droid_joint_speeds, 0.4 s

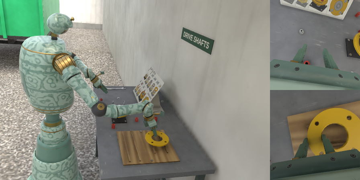R joints 30 43 -11 67 64 -82 -147, 530 -529 61, 37 -10 -93, -29 -96 -2, 40. L joints 59 38 -92 118 33 -77 -84, 452 74 112, 65 -26 -71, -37 -93 0, 49. Torso joints 425. Base. Camera -274 -1474 890, 50 77 -40, 85 -51 10

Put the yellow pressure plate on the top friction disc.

[-0.20, 0.10, 0.05, 0.93, 0.35, -0.76, 0.74, 1.00, 0.00, 0.00, 0.00, -0.01, 0.00, 0.00, 0.00, 0.56, 0.001, 0.000, 0.000, 0.000]
